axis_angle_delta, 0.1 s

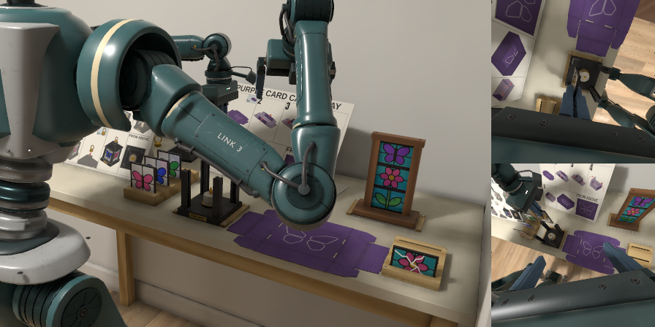R 318 -373 1166, 56 31 -77, 48 -88 -1, 110. L 474 -135 1012, 0 -9 -100, -100 -1 0, 3. Base. Camera -538 -705 1352, 84 41 -35, 46 -89 5

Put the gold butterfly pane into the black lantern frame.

right position: 0.0 0.0 0.0
left position: -0.1 -0.4 -0.4; rotation: -0.99 0.06 -0.11 0.2; gripper: 0.0
base: 0.0 0.0 0.0
